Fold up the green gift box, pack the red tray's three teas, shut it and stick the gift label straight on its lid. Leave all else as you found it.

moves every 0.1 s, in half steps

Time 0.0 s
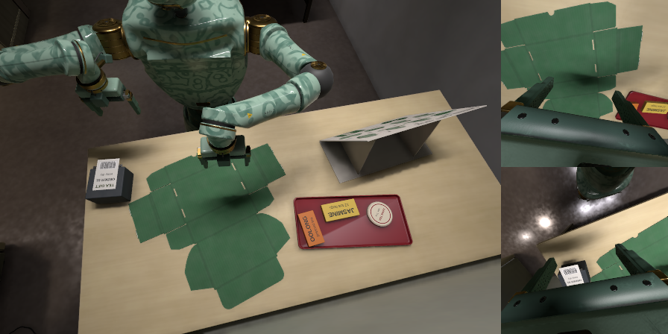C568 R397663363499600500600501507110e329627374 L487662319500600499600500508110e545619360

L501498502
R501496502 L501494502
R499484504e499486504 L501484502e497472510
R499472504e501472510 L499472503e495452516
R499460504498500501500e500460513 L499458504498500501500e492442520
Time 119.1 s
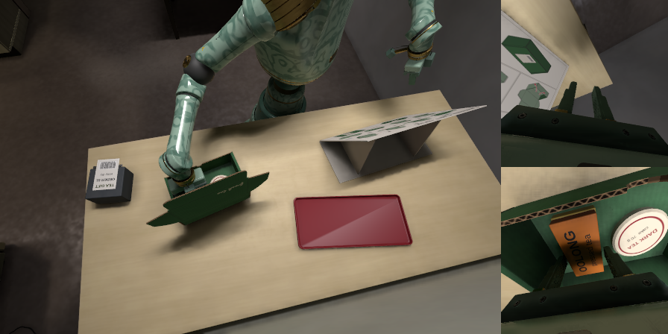C568 R454707305508597477591502542070e464637386 L662674415546588496548478585030e654628486

R500494500
R500468500
R500440500e483480512
R501422502
R499416503
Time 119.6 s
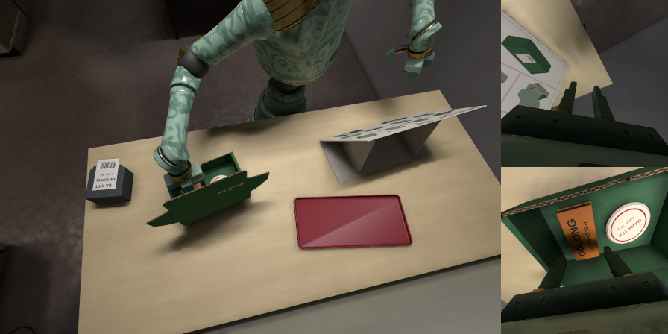C568 R454694305508597477591503542070e461633388 L663674415546588496548478585030e654628486

R498422501
R498436501
R500464500
R500488500
hold
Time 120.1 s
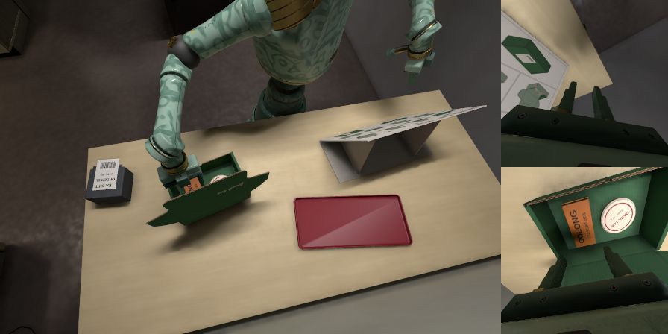C568 R454683305508597477591503542070e455626389 L662674415546588496548478585030e654628486

hold
hold
B499498499
B497496496
B494493493
B491489490
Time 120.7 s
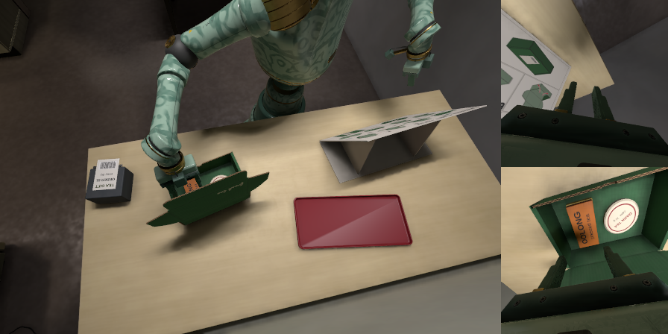C568 R451683305507597477591503541070e453626390 L660674413546589496549478584030e652628485

B489486488
B487484485
R500500500 B485481482
B482478480
B480476478
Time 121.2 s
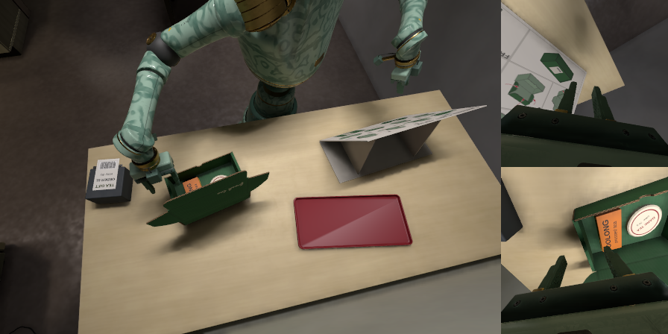C568 R432683308506597476594503535070e438626392 L647674403546589493554478581030e643628475

B479474475
B477472474
B476470472
B474468471
B473467470
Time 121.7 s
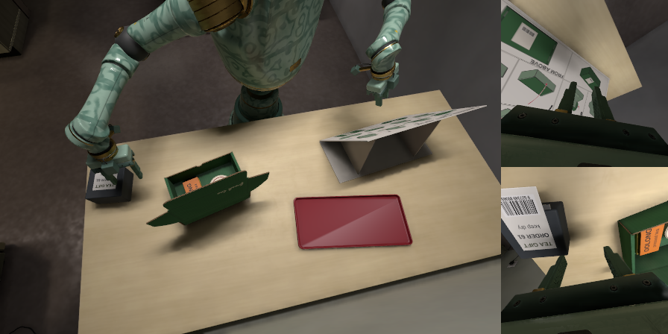C568 R399683315504597476597503525070e414626398 L623674387545589488562478575030e627628460

B472466469
B472466468
B472466467
B471465467
B471465468
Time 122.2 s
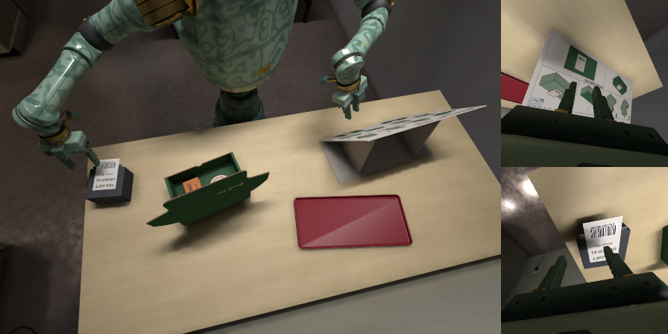C568 R362683328501597476599503514070e387626408 L593674372543589483571478567030e605628444

B472465468
B472466468
B473467470
B474469471
B475470472
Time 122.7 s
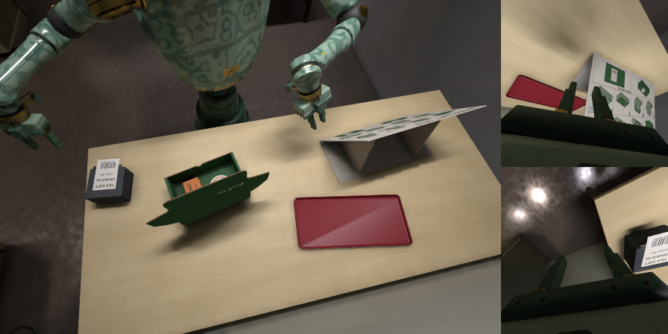C568 R327683344498597476600502502070e361626421 L561674362541588478578478558030e582628431

B477472473
B479473475
B480475477
B482477480
B484480482
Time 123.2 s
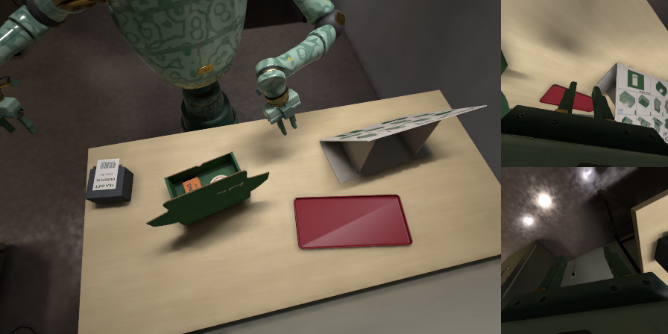C568 R301683360496597476600502493070e343626433 L537674356539588474583478551030e564628423

B486483484
B489486487
B491489490
B493492492
B496495495
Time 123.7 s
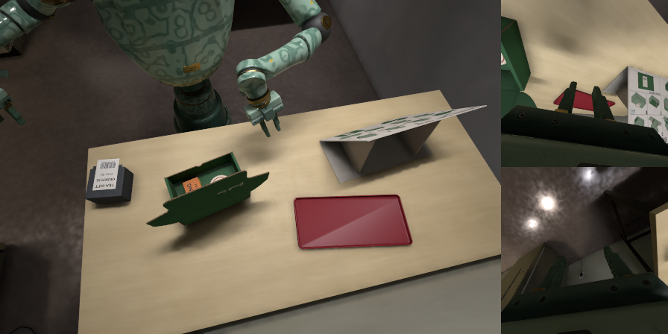C568 R290683368495597476599502488070e334626440 L525674354538588473585478547030e554628419

hold
hold
hold
hold
hold
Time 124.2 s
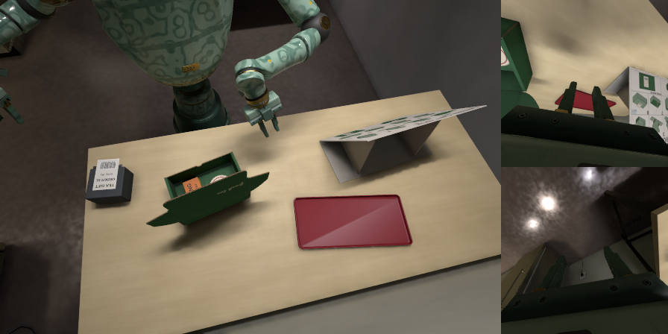C568 R289683369495597476599503488070e334626440 L523674354538588473586478547030e554628419

hold
hold
R500500500
R500510500e484476508 L500510500e495520504
R500526500e468460511 L500528500e492548507
R501538502e468466507 L501544502e490566508
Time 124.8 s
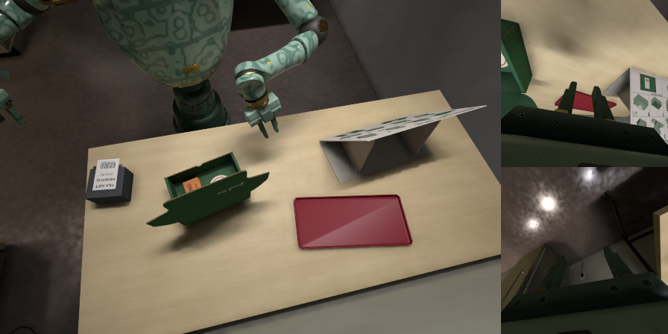C568 R289686369495597476599503488070e330621442 L523677354537589473586478547030e553633420

R500544500e475478500 L500546500e490570508
R500538500500500500500e486498496 L500538500500500500500e489568506
R498526501e497512497 L500526500e487560506
R500510500e500510500 Le486538509
Re499502498 L500498500
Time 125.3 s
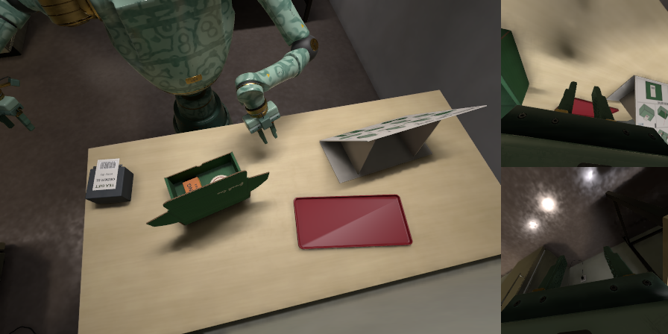C568 R289694369495597477599503488070e327620441 L523685353537589473586478547030e549648422

L501498502
hold
hold
hold
Re516530503
